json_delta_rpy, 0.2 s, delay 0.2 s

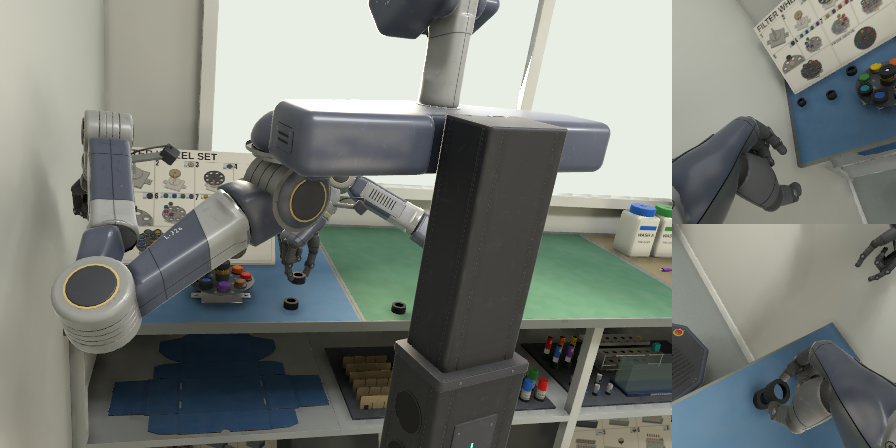R 402 17 86, 0 -1 -100, -26 97 -1, 16, tips 15 25 124, 16 68 125, 7 43 68, -10 40 60, -21 39 54. L 373 419 216, 0 1 -100, -100 0 0, 26, tips 15 -18 125, 15 -75 125, 7 -43 74, -10 -40 66, -22 -39 60. Base. Camera -666 556 613, 82 -48 -32, -47 -88 11

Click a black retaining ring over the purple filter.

{"right": {"position": {"x": 14.7, "y": 49.0, "z": 2.5}, "rotation": {"roll": 0.0, "pitch": 0.2, "yaw": 9.3}, "grip": 0.01}, "left": {"position": {"x": -0.3, "y": 0.1, "z": 0.1}}}
